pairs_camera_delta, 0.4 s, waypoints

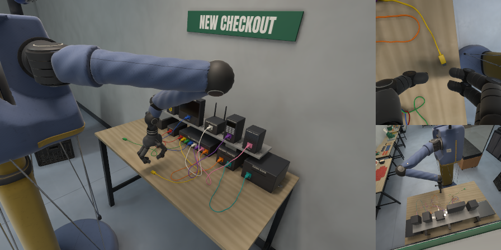R -203 204 1155, -5 89 44, -86 19 -48, 40, tips 0 -32 159, 15 31 160, -15 31 160. Base. Camera 787, 6 -89 -45

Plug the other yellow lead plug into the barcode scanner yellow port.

position x=-12 y=+42 z=-1 rotation rx=+1.0 ry=-15.3 rz=-7.5 grip=+1 thumb thumb_x=+0 thumb_y=-1 thumb_z=+0 index index_x=+0 index_y=+0 index_z=+0 middle middle_x=+0 middle_y=+1 middle_z=+0 | base forward=+0 left=+0 turn_left=+0.0
